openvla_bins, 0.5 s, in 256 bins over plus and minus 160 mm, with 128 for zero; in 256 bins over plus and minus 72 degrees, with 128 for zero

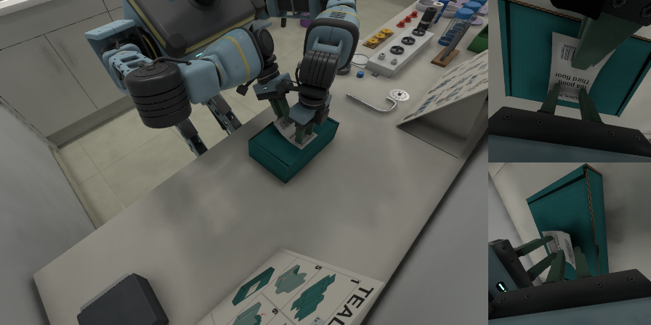R 120 -130 691, 43 81 41, -54 -13 83, 18. L 171 -79 672, 5 58 81, 72 -59 38, 36. Base. Camera 595, -5 -58 -81

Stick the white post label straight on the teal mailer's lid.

68 130 104 144 114 136 42 128 128 128 128 128 128 84 128 128 128
